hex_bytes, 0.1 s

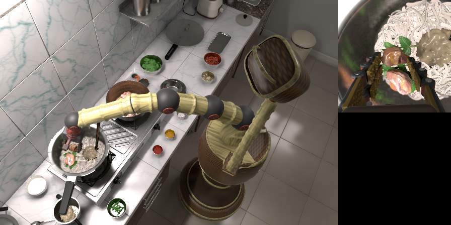R -431 1387 616, -24 97 -3, 95 23 -22, 50. Base. Camera 1618, 4 85 52, 100 -4 0

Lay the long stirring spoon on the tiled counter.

7F67E779F8008008009FD800800800
